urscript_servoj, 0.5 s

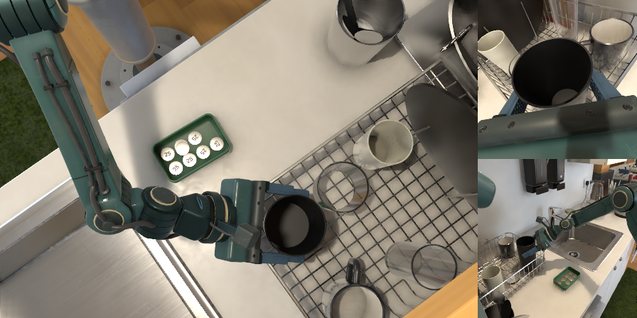R joints -25 41 92 -55 8 139, 412 442 1030, -6 87 -50, 100 7 0, 84. Camera 417 360 1826, -11 -2 -99, -16 99 0
servoj([-0.4335, 0.7229, 1.6094, -0.9625, 0.1483, 2.4292])
rq_move(61)

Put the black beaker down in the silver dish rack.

servoj([-0.4351, 0.7222, 1.6084, -0.9571, 0.1527, 2.4299])
rq_move(1)
